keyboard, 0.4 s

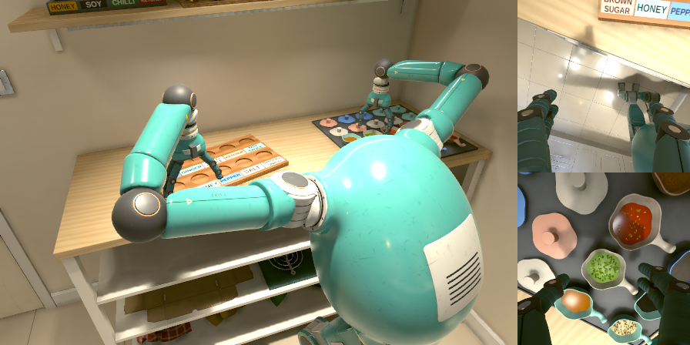R 452 650 1294, -1 100 0, 84 1 -55, 98, tips 0 -58 145, 12 57 147, -12 57 147. L -190 522 736, 0 100 1, 82 0 57, 126, tips 0 75 145, 12 -74 147, -12 -74 147. Base. Camera 1578, -2 56 83, 100 4 0

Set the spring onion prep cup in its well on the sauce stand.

R> f5 s1 x6 thumb 0 8 0 index 0 -4 1 middle 0 -4 1
